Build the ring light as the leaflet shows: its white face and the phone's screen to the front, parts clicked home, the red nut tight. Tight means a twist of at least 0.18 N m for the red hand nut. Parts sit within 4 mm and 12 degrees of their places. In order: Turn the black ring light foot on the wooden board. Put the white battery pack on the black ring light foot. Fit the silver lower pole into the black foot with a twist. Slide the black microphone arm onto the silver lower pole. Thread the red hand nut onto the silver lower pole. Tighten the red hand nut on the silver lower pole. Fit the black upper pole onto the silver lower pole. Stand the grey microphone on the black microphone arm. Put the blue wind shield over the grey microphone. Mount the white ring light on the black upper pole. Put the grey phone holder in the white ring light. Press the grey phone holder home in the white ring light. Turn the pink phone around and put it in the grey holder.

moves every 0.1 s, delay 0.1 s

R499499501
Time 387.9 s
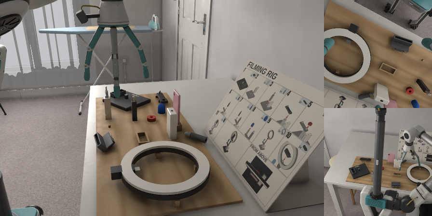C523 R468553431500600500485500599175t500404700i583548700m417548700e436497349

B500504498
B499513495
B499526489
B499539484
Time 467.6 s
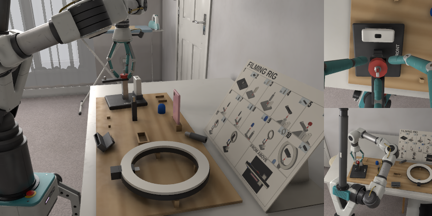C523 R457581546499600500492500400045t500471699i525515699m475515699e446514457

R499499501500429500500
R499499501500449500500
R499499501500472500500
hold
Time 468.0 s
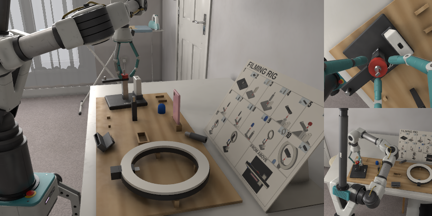C523 R457582546499600500565500424045t500471699i525515699m475515699e448519458

hold
hold
hold
Rt500503500i496498500m504498500
hold
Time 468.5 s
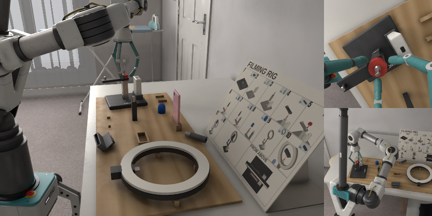C523 R457581546499600500572500430045t500471699i525514699m475515699e448520458

Rt500503500i496498500m504498500
Rt500503500i496498500m504498500
Rt500503500i496498500m503498500
Rt500503500i496498500m504498500
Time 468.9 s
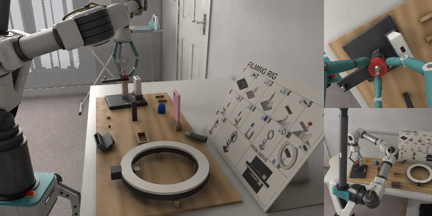C523 R457582546499600500572500430034t500476699i520512699m480512699e448520458

Rt500503501i501500500m499500500
Rt500503499i494496498m506497498
Rt500511496i484490494m516491494
Rt500518493i475485490m525485490
R499499501500512499500t500519494i474485490m526485490
R499499501500534499500e498493499
R499499501500554500500
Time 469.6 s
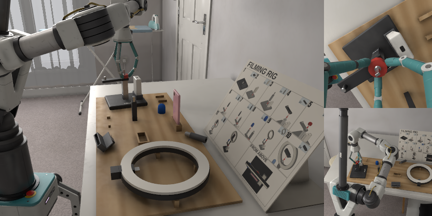C523 R457582546499600500567500426029t500479698i518510699m482511699e448519458

R499499501500565500500
R499499501500569500500
R499499501500571500500
R499499501500571500500e495486500
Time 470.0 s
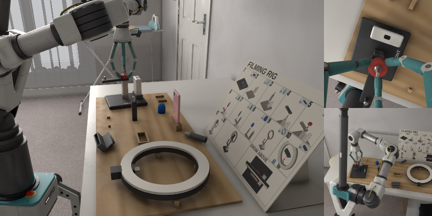C523 R457582546499600500501500400029t500479698i518510699m482511699e447516458

R499499501500571500500
R499499501500571500500
R499499501500571500500i474487489m524485490
R499499501500571500500e493484500
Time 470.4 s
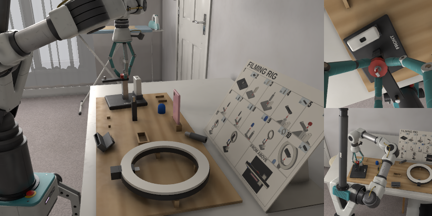C523 R457582546500600501428500430029t500479698i518510699m482511699e445511457

R499499501500571500500
R499499501500571500500
R499499501500571500500
R500499501500571500500
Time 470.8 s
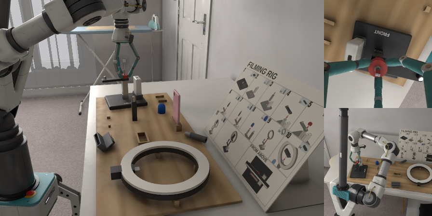C523 R457582546500600501400500504029t500479698i518511699m482511699e442505457

R499499501500571500500e489480503
R499499501500559500500i473488489m523483490
R499498500500538500500i470491490m520480491
Ri468494489m517478491
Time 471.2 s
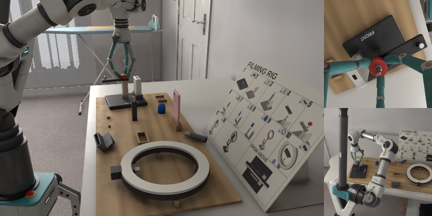C523 R457582546501600501429500570029t500479698i521506699m486514698e439498459

Ri467496489m515477491
R498499500
Ri466498489m515475491
Rt500513496i477493493m514486494
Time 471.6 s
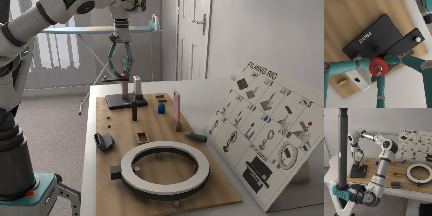C523 R457582546501600501436500576029t500479698i521506699m487514698e438497459

R499499501t500505499i491499498m504494498
R499499501500500500500t500499500i501500500m499500500
Rt500499500i501501500m498500500
Rt500498500i501501500m498500500
R499499501t500498500i501502500m498500500
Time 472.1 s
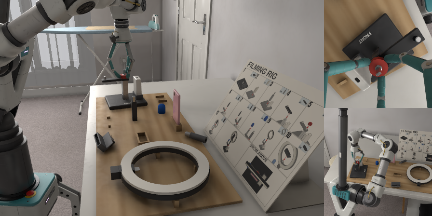C523 R457582546501600501435500576034t500477698i524507699m485516699e438497459

Rt500494500i504504500m493502500
R499498501t500494500i503506500m492501500
R499496501t500497501m493499501
R499490501t500499501i500504500m496498501
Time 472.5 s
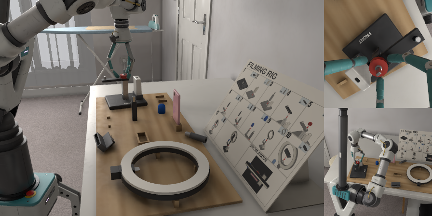C523 R457582546501600501435500576046t500471699i527512699m477517699e438497459

R499482500m497499500
R500471498500498499500m499499500
R501463492500494499500
R505464478500485499500
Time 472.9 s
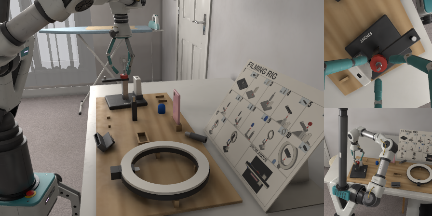C523 R457575545501600501435500576048t500470699i527515699m474515699e437495458

R508471464500476500500
R510485452499469500500
R512496447499466500500
R512506446499465500500
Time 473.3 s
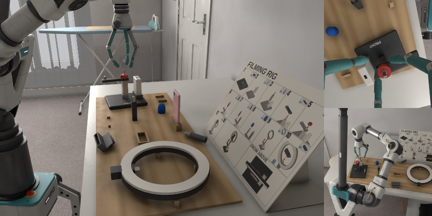C523 R460567533501600501417500555048t500470699i527515699m474515699e435494448

R512511447499464500500
R512516447499464500500
R511518448499465500500e497523454
R511521449499466500500
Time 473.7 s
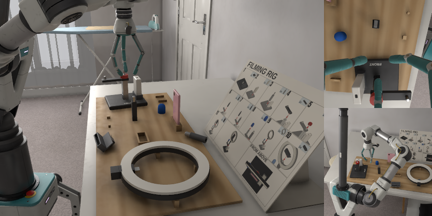C523 R464571515501600501402500518048t500470699i527515699m474515699e436501432

R510523452499468500500
R508526463499475500500
R505526476499483500500
R502519488499491500500
